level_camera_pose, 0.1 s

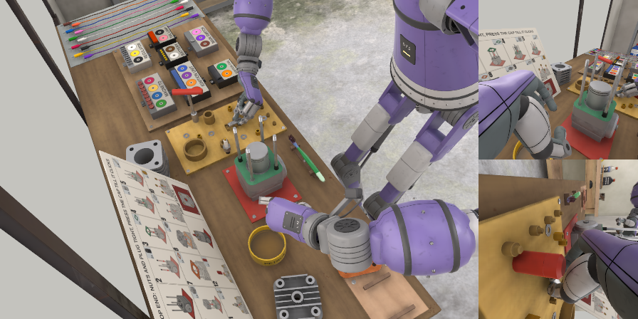R -100 876 802, -60 66 -45, 60 0 -80, 1, tips 16 35 124, 16 59 125, 6 44 74, -10 41 66. L 20 736 418, 2 78 63, 97 15 -21, 16, tips 17 -25 107, 17 -69 107, 6 -44 74, -10 -41 66. Base. Camera 891, -9 80 59, 99 11 0
R475719450440566455560500420001t500500500i500500500m500500500r500500500 L505684355502578563597515479016t500500500i500500500m500500500r500500500 B500500500

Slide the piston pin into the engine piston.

R475719450440566455560500420000t501516494i503482493m500500498r500500498 L505684354502578563597515479016m500500499r499500501
